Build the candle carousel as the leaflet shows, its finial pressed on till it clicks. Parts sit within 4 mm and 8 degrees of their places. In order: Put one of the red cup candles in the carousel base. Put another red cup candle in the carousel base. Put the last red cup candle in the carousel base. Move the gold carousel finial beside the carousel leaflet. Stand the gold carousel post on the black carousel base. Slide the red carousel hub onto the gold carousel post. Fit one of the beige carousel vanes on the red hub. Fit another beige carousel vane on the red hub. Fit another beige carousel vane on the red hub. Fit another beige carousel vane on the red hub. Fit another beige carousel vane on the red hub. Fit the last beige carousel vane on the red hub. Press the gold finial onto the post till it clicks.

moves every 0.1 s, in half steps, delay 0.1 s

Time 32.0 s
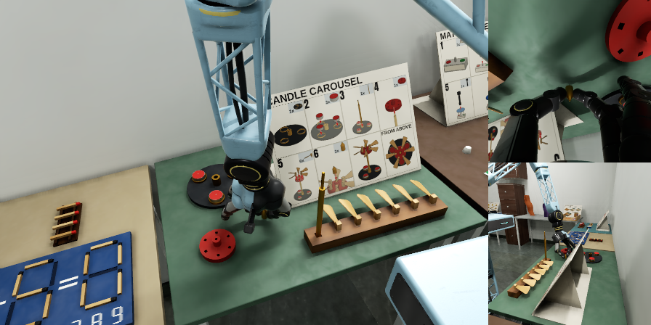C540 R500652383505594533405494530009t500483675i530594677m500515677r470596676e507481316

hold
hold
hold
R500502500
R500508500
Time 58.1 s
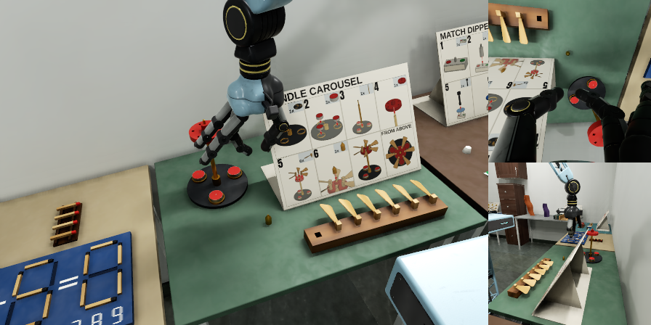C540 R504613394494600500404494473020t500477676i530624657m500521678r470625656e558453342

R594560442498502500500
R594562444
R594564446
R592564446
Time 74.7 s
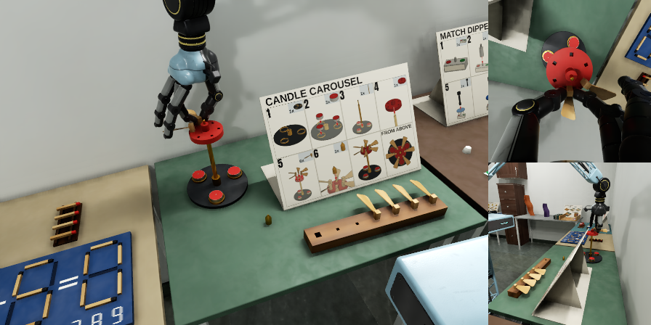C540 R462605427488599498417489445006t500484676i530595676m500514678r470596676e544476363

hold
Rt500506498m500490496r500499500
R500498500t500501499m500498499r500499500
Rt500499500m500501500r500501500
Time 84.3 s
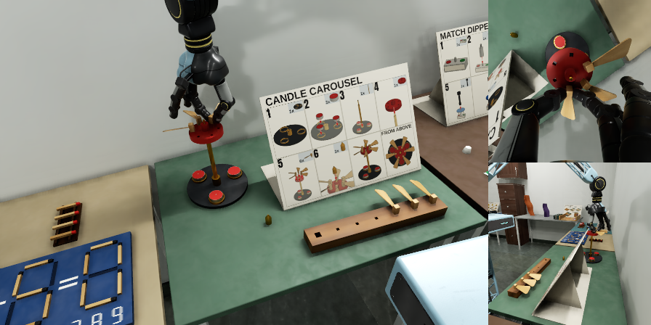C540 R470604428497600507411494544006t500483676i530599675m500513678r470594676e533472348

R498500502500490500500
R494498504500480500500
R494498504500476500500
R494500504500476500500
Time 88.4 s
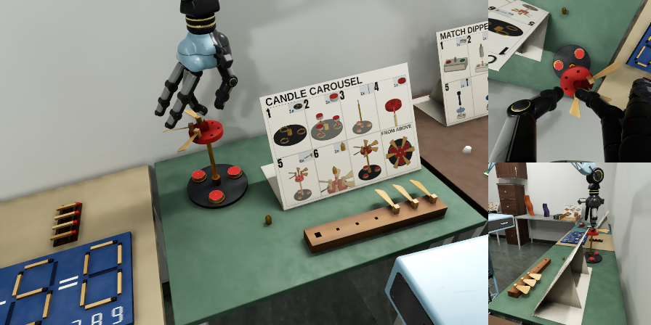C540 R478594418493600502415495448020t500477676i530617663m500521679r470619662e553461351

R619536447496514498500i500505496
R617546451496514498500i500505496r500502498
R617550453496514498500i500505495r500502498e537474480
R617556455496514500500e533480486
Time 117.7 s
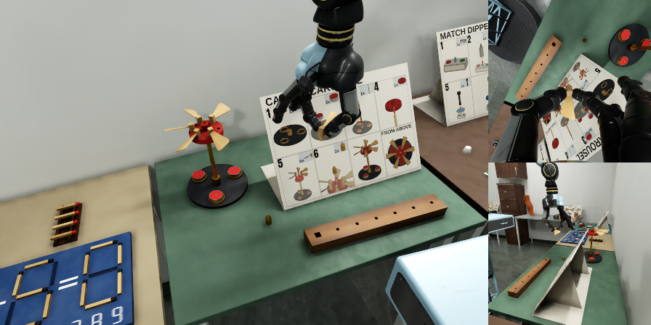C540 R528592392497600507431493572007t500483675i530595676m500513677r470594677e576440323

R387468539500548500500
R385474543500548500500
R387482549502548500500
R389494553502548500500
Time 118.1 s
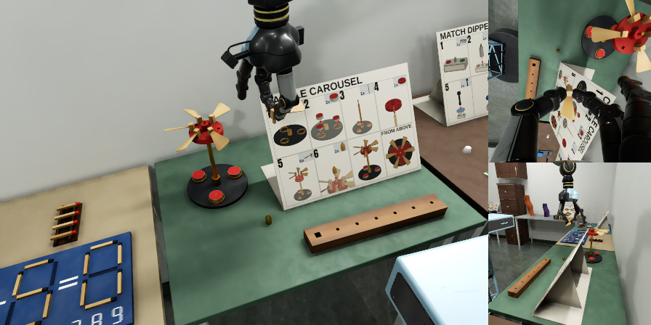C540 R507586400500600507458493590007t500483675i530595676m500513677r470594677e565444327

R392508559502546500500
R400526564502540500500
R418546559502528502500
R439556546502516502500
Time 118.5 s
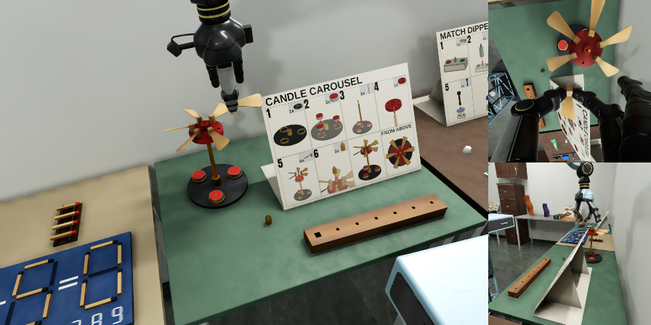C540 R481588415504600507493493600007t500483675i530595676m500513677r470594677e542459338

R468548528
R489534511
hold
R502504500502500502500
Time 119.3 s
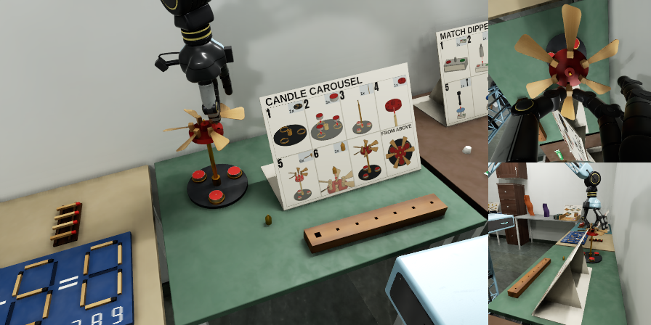C540 R475597420503600508498492600007t500483675i530595676m500513677r470594677e537465342

R504508500
R502512500
R502512500
R502512500
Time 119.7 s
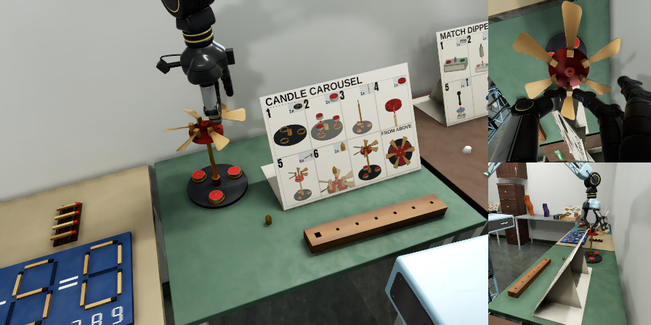C540 R475599420503600508498492600007t500483675i530595676m500513677r470594677e536466343

R500510500
R500510500
R500510500
R502510502500498500500
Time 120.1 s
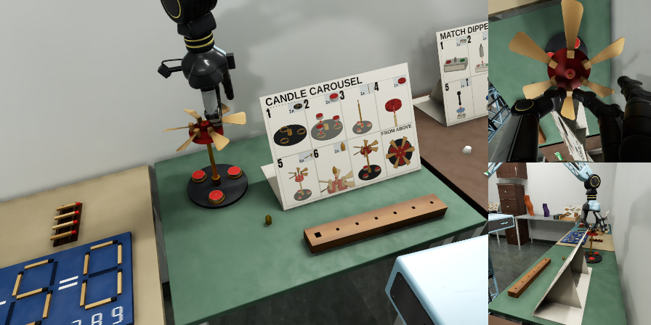C540 R475602420503600508498492600007t500483675i530595676m500513677r470594677e536467344

R500510502500494500500
R500510502500492500500
R500510502500494500500
hold
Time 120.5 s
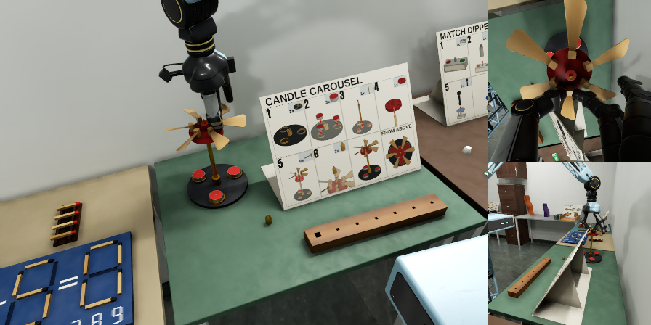C540 R475604420503600508494492600007t500483675i530595676m500513677r470594677e535468345

hold
hold
hold
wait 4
R500500502500490500500
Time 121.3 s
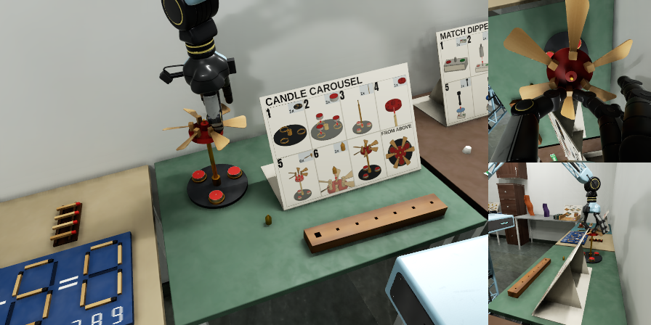C540 R475604420503600508493492599007t500483675i530595676m500513677r470594677e535468345

R500498504500482500500
R502498504500492500500
R502500498500506500500
hold
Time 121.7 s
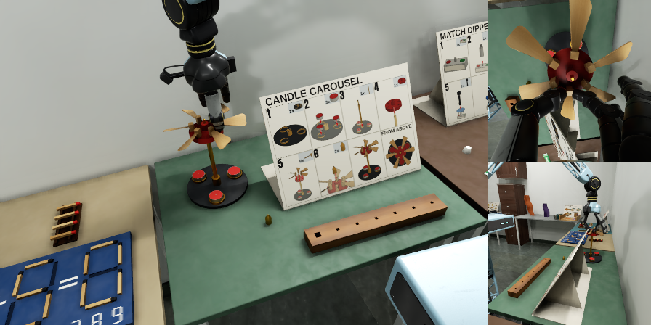C540 R475604421503600508487492599007t500483675i530595676m500513678r470594677e536468346

hold
hold
hold
hold
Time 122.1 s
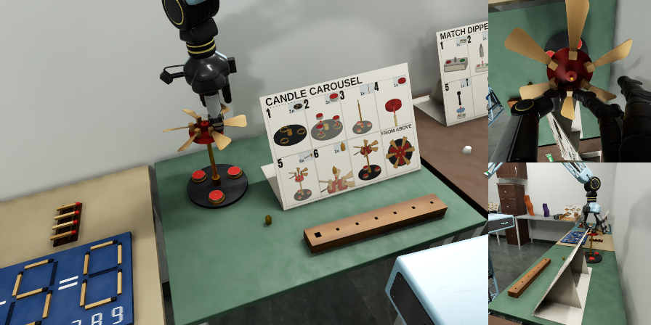C540 R475604421503600508489492599007t500483675i530595676m500513678r470594677e536468346

R500498500t500505498m500494498
Rt500501500m500499500
R500498500t500499500m500501500
hold
Rt500499500m500500499
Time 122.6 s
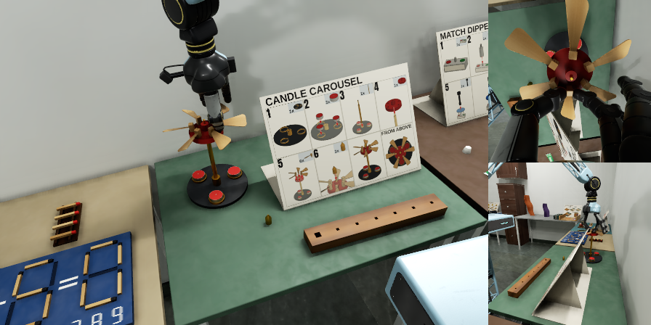C540 R475604421503600508489492599009t500483676i530595676m500515678r470594677e536468345

Rt500498500m500501500
R500498500t500497500m500502500
R502488500
R502476498t500499500i500507497r500507497
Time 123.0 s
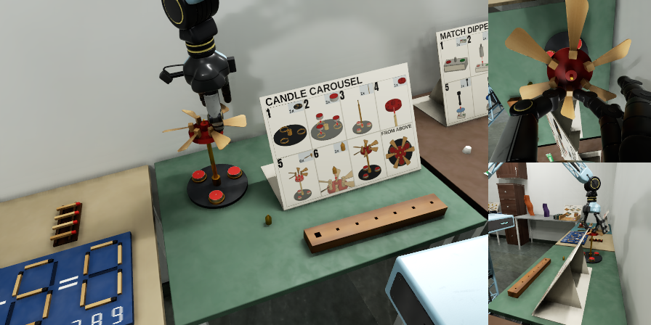C540 R475604421503600508489492599013t500480676i530595676m500516678r470594677e536467345

R511462491500498500500t500496500i500518490m500505500r500517491
R517456479500490500500t500495500i500520488m500506500r500517491
R521458451500472500500i500518488r500516490
R523466425498454500500i500513490r500515489
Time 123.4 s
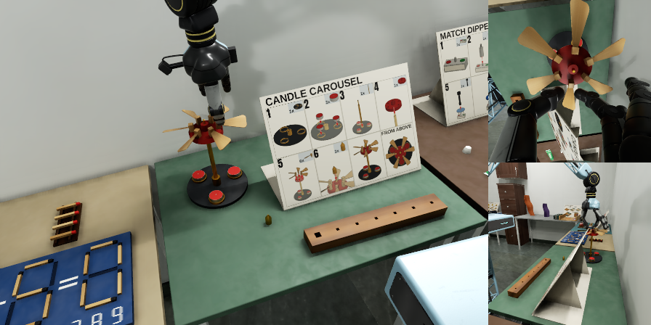C540 R478596417502600509483492598021t500476676i530611667m500521678r470610669e542460340

R520476409498442500500i500510493r500512490
R518484407498436502500i500507495m500501500r500509493
R516496405498434500500i500504497r500505496
R520506405496432500500
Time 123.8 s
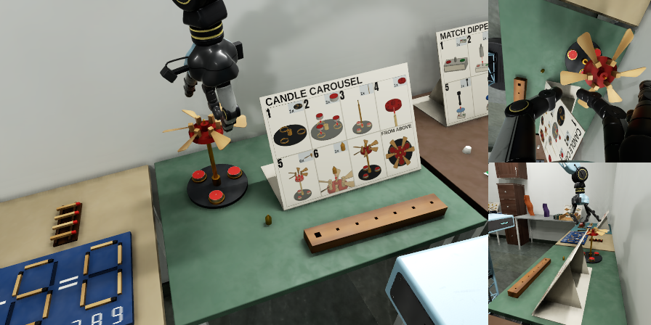C540 R481592400498600508448492585025t500475676i530623658m500523678r470622659e551453334

R528522412496432500500
R538538428496434500500
R545558453496436498500i500502498
R548574477496436498500
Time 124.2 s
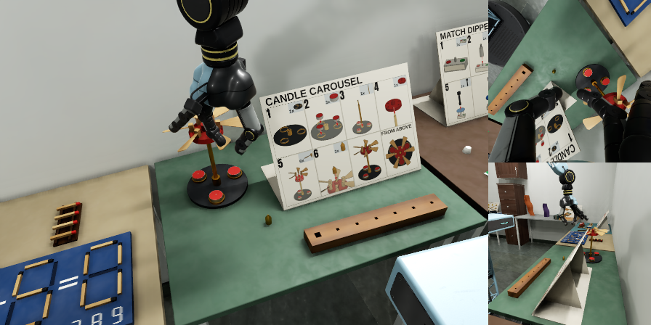C540 R488598380495600505410493543026t500474676i530623659m500524678r470625657e560448332

R548588499496436500500
R547596513496442500500
R539608518498462500500i500503497
R531620518498484500500
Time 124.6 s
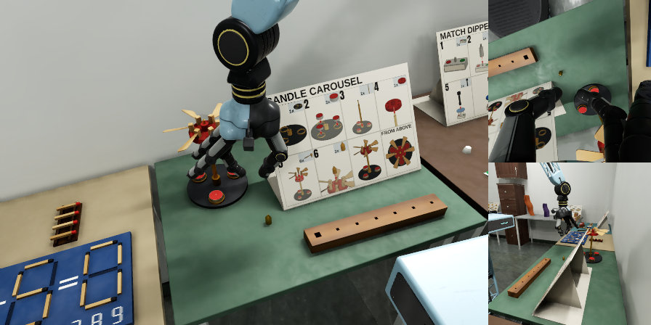C540 R497614379495600501400495503026t500474676i530623659m500524678r470625657e559453343

R523618513500496500500
R515604511
R508574504
R502546500
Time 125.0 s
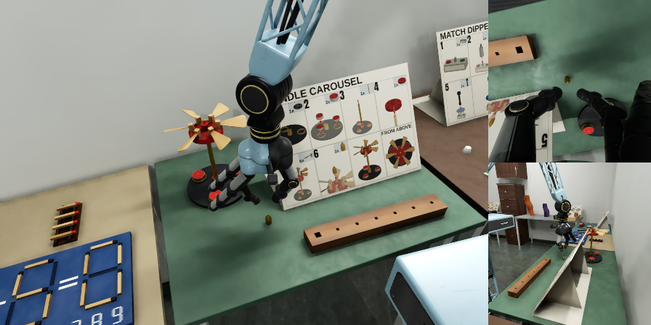C540 R502641383495600500400495495026t500474676i530622659m500524678r470625657e548469359

R500520500
hold
hold
hold
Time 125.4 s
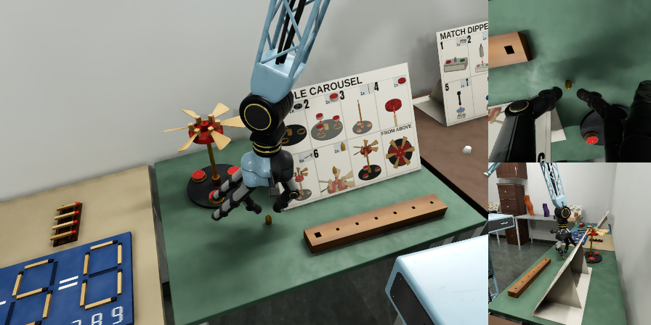C540 R502645383495600501400495496026t500474676i530622659m500524678r470625657e546471359

R502510502
R500524502
R500532502
R500532502t500502500i500502498m500498500
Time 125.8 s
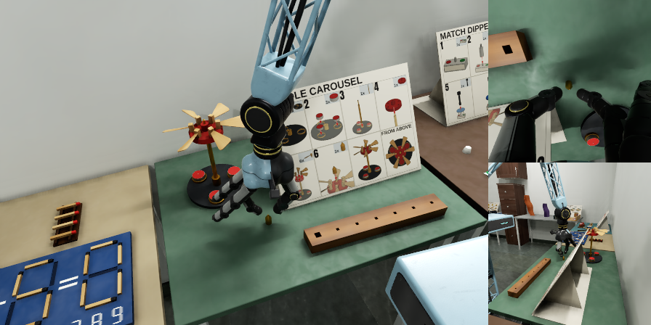C540 R502648383495600501400495496026t500474676i530622659m500524678r470625657e545472360

R500530500t500505500m500495500
R500526500t500508500m500491500
R500520500t500505500m500495500
R500510500t500505500m500495500
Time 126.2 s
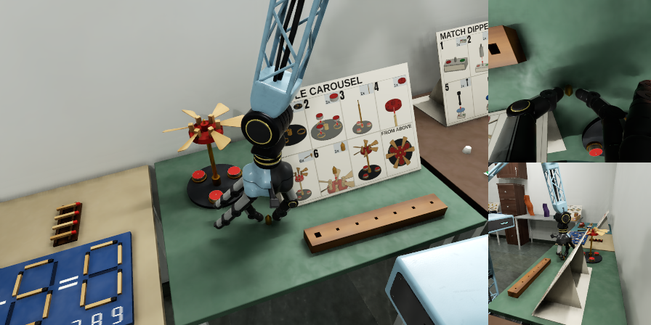C540 R502655383495600501400495496015t500479676i530621660m500518678r470625657e540478363

Rt500501500m500498500
Rt500508497i500501499m500486495r500498502
Rt500516493i500498502m500474488r500494505
Rt500522490i500494505m500467482r500491508
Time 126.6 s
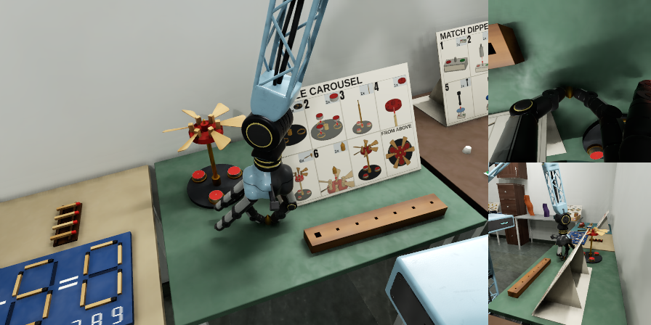C540 R502656383495600501400495496011t500481676i530621661m500515678r470624658e540478363

R502498500i500492506r500491507
R500486500t500522490i500491506m500467483r500492506
R496470498i500493505r500492506
R483444491i500492505r500492505
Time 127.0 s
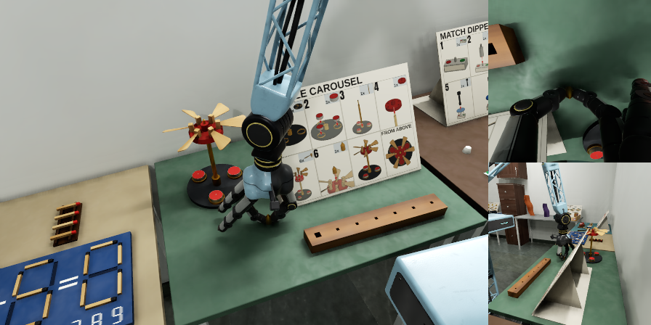C540 R502654383495600501400495496009t500482675i530611668m500515678r470614666e541476362

R467422484i500492505r500492505
R447404479
R433394478i500495503r500494503
R425390485i500496502r500494503
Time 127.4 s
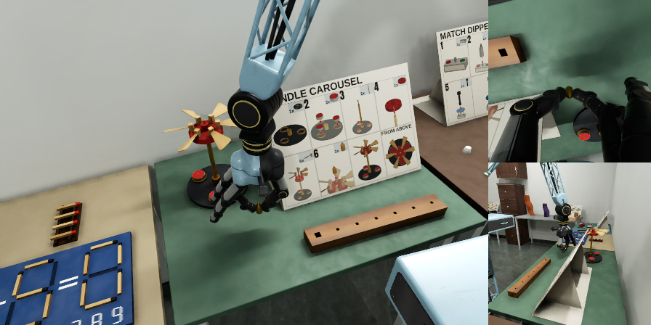C540 R493636380494600501400494496009t500482675i530604672m500515678r470605671e547464351

R422390497
R425392515500500498500r500495503
R426396533i500497501r500495502
R434404558
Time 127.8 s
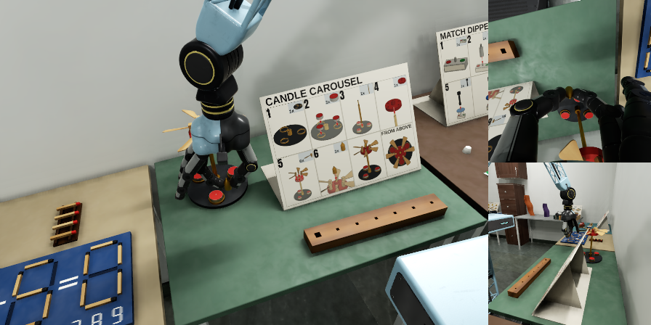C540 R479615380495600502400495496009t500482675i530600674m500515678r470600674e550459345

R445412581
R462428604i500497501r500498500
R475444617
R489466618
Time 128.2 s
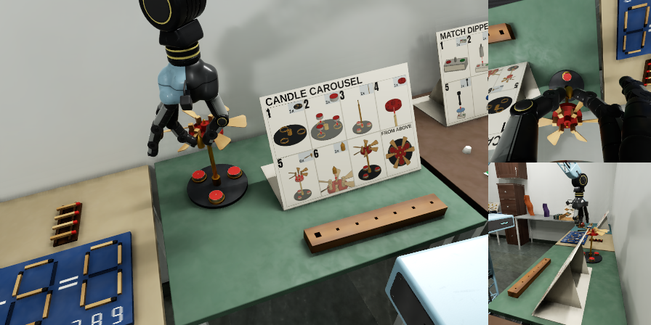C540 R466595399495600501400496495009t500482675i530596676m500515678r470595676e551461350

R497482608
R503494578
R505500548
R505502522
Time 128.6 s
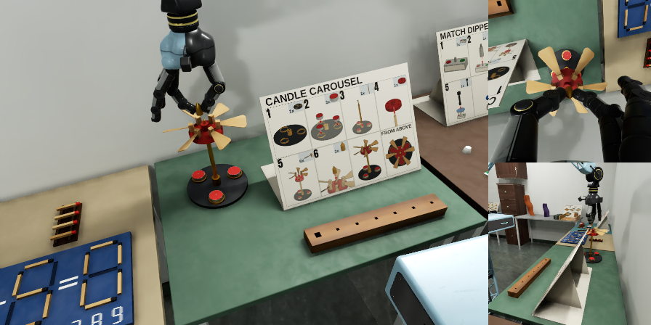C540 R466591417496600500400496495009t500482675i530595676m500515678r470594676e551466357

hold
hold
hold
hold
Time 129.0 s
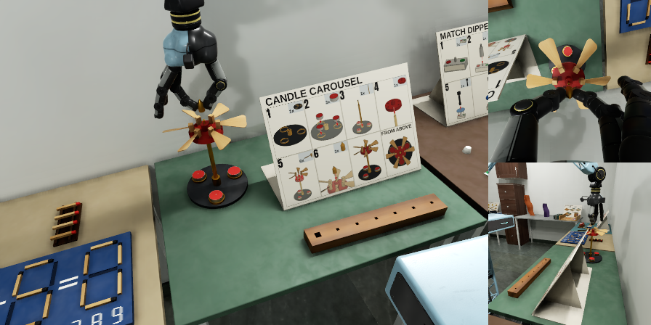C540 R466591420495600501400495495009t500482675i530595676m500515678r470594676e551467359

R500504498
R500508498
R500510498
R500510498
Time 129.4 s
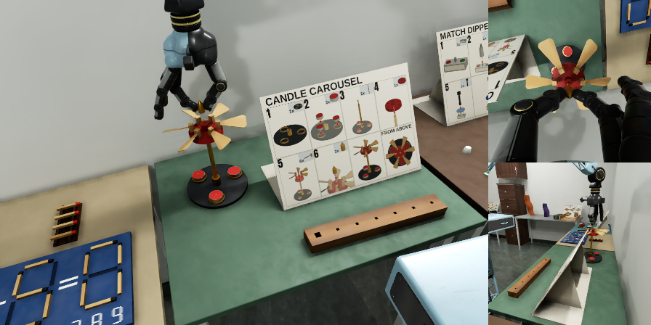C540 R466592420495600501400495495009t500482675i530595676m500515678r470594676e550468359

R500512500
R500512500
R500510500
R500508500
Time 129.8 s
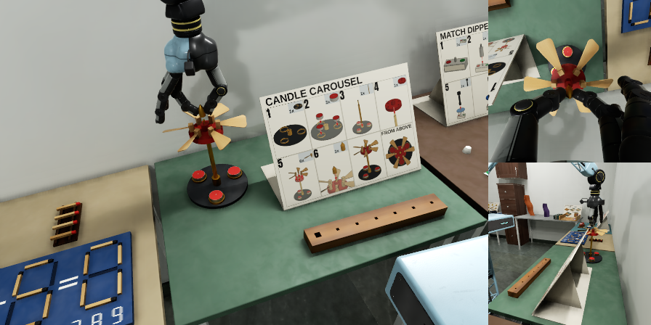C540 R466595420495600501400496496009t500482675i530595676m500515678r470594676e550468359

R500510500
R502512500
R502510500
R502510500
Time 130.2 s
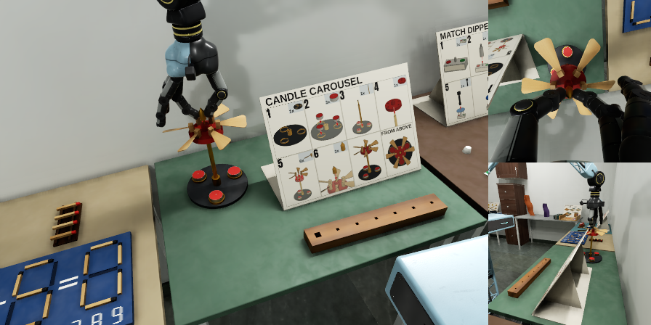C540 R466597420495600501400495495009t500482675i530595676m500515678r470594676e549469360

R500510500
R500508500
R500504500
hold
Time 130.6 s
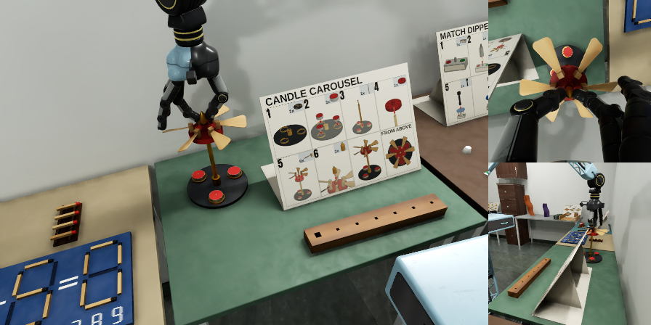C540 R466599420495600501400495496009t500482675i530595676m500515678r470594676e549470361

hold
R500504500
R500508500
R502512500
R502514500
R502518500500500500500
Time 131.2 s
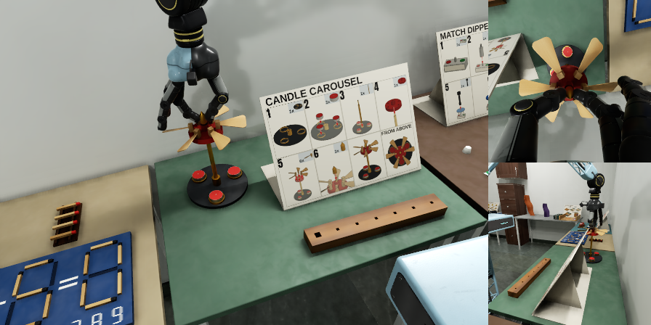C540 R466600420495600502400495495009t500483675i530595676m500515678r470594676e548470361

R500520500
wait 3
R502512498
R502504498
R502500500
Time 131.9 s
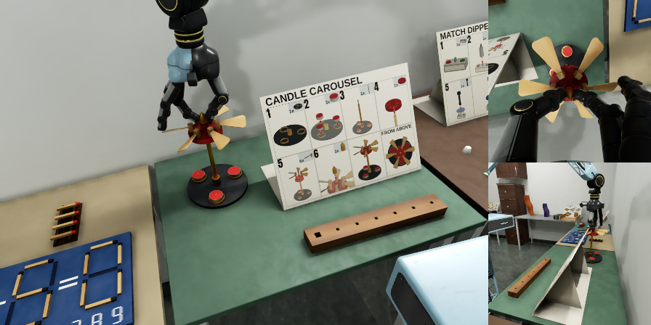C540 R466600420495600502400495495009t500483675i530595676m500515678r470594676e549470361

R502496500
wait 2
R500500500
R500504500t500516493m500475488
Rt500506498m500491497
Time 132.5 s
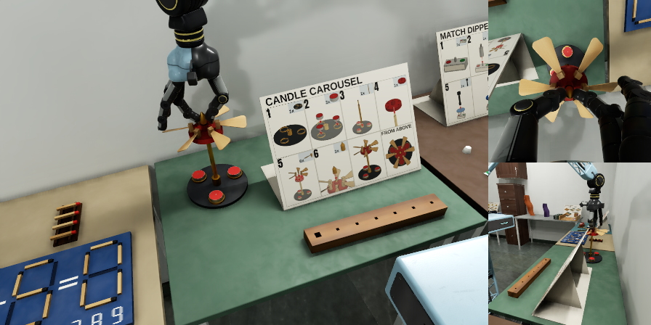C540 R466600420495600502400495495009t500482675i530595676m500515678r470594676e549470361

R500502500t500499500m500500501
Rm500501500
Rt500499500
Rt500499500m500500499
